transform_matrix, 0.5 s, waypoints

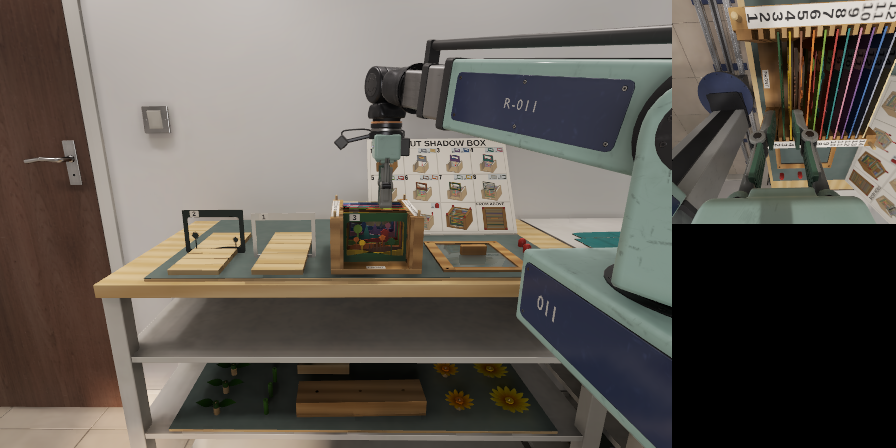R 259 -492 962, 0 0 -100, -3 -100 0, 21. Base. Camera 371 268 1108, -1 -97 -25, -100 1 -1
matrix: 0.999 -0.032 -0.001 0.259 -0.032 -0.999 0.003 -0.492 -0.001 -0.003 -1.000 0.962; gripper: 0.021
base: 0.000 0.000 0.000

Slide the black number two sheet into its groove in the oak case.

matrix: 0.999 -0.032 -0.001 0.439 -0.032 -0.999 0.004 -0.543 -0.001 -0.004 -1.000 0.980
